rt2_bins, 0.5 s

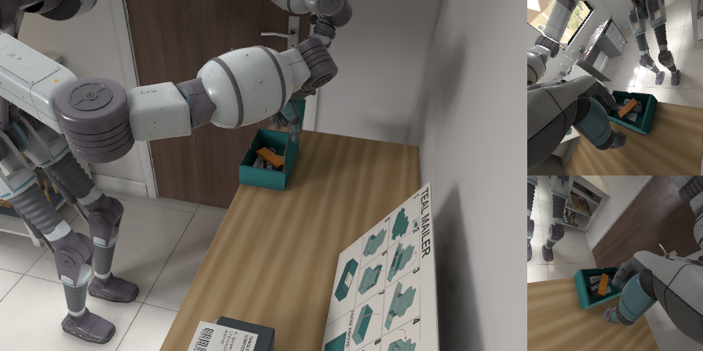R 759 34 1012, 13 12 -98, -69 73 0, 56, tips 21 19 153, 30 96 155, 6 96 154. L 758 251 1013, 13 -11 -98, 67 75 1, 56, tips 21 -20 153, 30 -96 155, 6 -97 155. Base. Camera 938 -922 1593, -19 77 -60, 97 25 2

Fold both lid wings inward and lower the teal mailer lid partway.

0 128 129 94 128 128 123 139 128 130 129 128 127 128 128 126 128 128 128 96 126 128 128 158 128 123 128 128 132 128 128 132 128 128 128 128
